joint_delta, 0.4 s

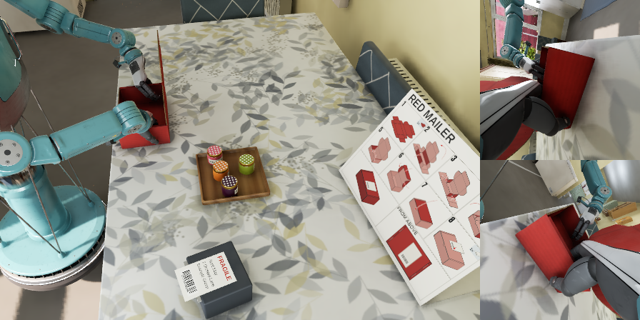R joints 39 28 -42 78 74 -58 -79, 521 -130 24, 31 7 -95, -3 100 6, 4, tips 17 38 123, 22 57 124, 4 57 124. L joints 32 28 -43 84 70 -41 -88, 528 96 25, 57 -13 -81, 8 99 -11, 4, tips 16 -38 123, 21 -57 124, 5 -57 124. Torso joints 319. Base. Camera 636 -1051 831, 11 69 -71, 99 -17 -1

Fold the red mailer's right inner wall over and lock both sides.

R550432491394500504474496t505518492i499489495m501495498 L619451499310594358481496t503480492i499510496m500504498
